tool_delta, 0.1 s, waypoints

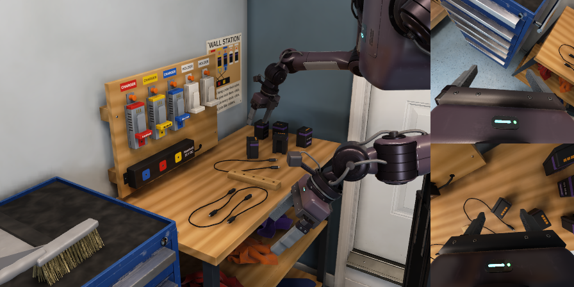R 154 566 1632, -31 94 15, 76 15 63, 78. L 112 497 748, -64 76 7, 9 -1 100, 110. Base. Camera 719, -1 37 93, 100 3 0

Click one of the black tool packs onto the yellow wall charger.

R492506510509509477500 L500499499499499500500 B500500500
